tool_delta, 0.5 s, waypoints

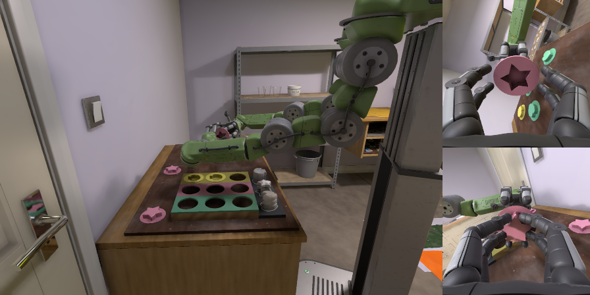R -1 279 999, -41 1 -91, -86 34 39, 11, tips 18 -14 144, 18 12 143, -18 24 146, -18 -24 147. L -9 285 978, 41 2 91, 31 94 -16, 83, tips 18 49 147, 18 -50 146, -18 -50 146, -18 49 147. Base. Camera 456, -1 33 95, 100 3 0

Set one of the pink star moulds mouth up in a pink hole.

R500500500500500500498t500501500i500499500m500487496r500514496 L500500501500500500490t500494500i500504500m500504500r500496500 B500500500
